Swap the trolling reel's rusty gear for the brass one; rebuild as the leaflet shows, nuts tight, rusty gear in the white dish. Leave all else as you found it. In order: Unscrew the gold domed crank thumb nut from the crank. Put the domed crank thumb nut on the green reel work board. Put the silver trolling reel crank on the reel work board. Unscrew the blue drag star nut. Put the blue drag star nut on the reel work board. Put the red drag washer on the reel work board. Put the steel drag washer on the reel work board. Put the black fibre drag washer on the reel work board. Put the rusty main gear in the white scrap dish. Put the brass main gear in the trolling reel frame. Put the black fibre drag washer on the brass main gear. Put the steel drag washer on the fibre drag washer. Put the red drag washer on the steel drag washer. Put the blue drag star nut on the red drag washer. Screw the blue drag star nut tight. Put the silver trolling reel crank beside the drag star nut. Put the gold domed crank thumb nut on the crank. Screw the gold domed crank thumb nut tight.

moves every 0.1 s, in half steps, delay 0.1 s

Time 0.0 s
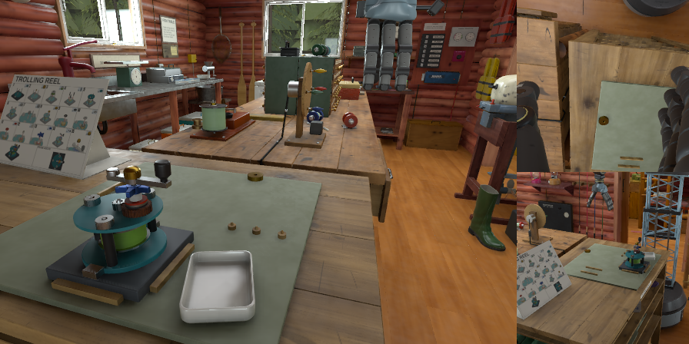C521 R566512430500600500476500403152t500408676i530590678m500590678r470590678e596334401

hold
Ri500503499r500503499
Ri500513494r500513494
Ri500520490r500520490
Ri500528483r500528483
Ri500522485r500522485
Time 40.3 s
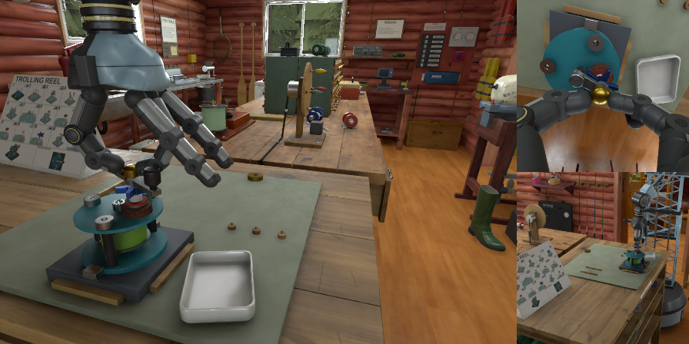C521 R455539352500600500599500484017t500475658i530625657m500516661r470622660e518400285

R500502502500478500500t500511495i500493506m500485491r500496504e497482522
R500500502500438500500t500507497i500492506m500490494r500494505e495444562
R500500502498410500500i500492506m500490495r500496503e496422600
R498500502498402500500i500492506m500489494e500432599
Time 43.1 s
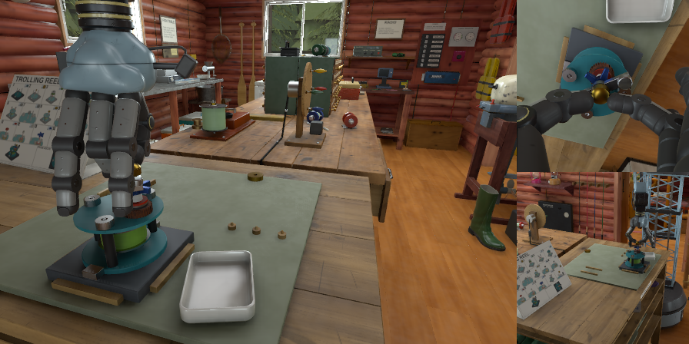C521 R454539351500600500508500400014t500477658i530595676m500515660r470596676e527380357

R504502503500400500500
R503500505500402500500
R501500504500404498500
R501500504500404498500e519530551
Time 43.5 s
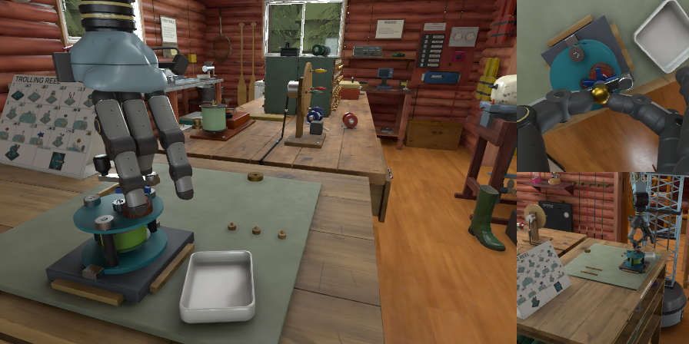C521 R454539351500600500573500431014t500477658i530595676m500515660r470596676e530383366

R501500506500418500500e526536562
R499496506500456500500
R497494506500488500500
R497494504500500500500
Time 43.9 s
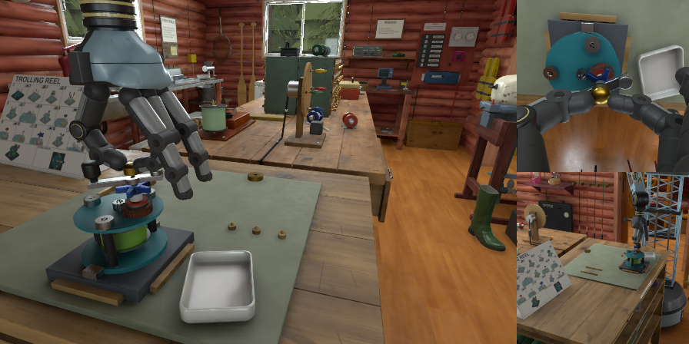C521 R455538351500600500596500472014t500478658i530595676m500515660r470596676e533389376

hold
Rt500509494i500499500m500485491r500499500
R502502500t500506496m500490495r500498501
Rt500504497m500494497
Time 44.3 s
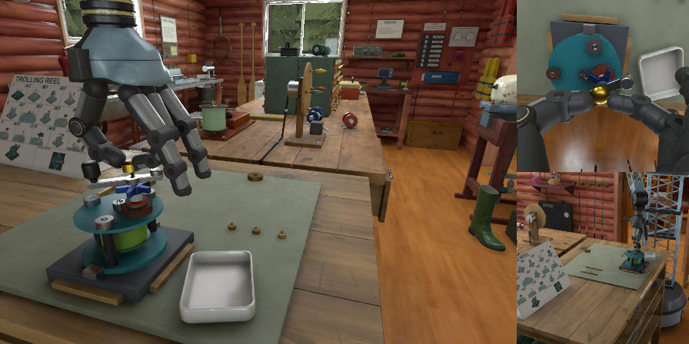C521 R454538352500600500596500471014t500477658i530594676m500515660r470595676e534388376

hold
R500502498
hold
R500502498i500501500r500501499
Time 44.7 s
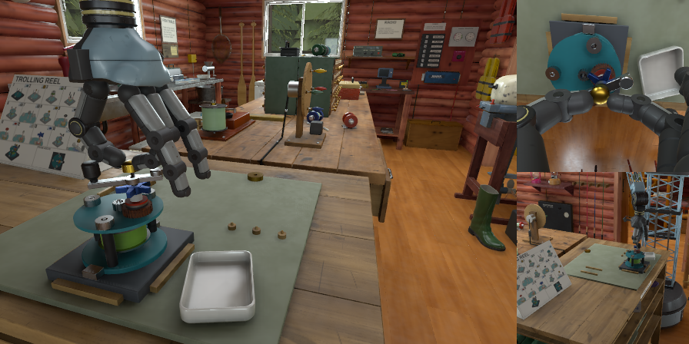C521 R454538352500600500596500471015t500477658i530594676m500515660r470594677e534388376

Rt500506497m500492496
hold
hold
hold
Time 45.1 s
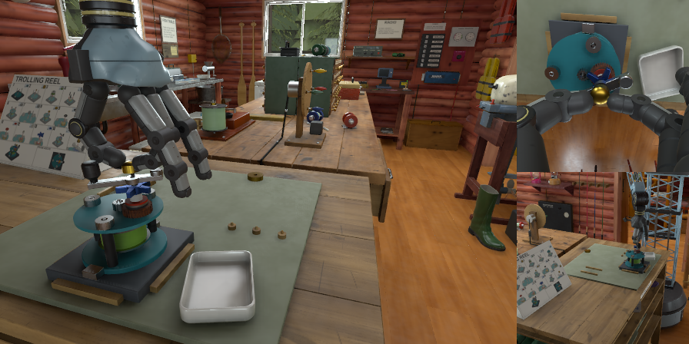C521 R455538351500600500596500471015t500477658i530595676m500515660r470594676e534388376

Rt500502499m500497499
Rt500499500m500500501
Rm500501500
hold
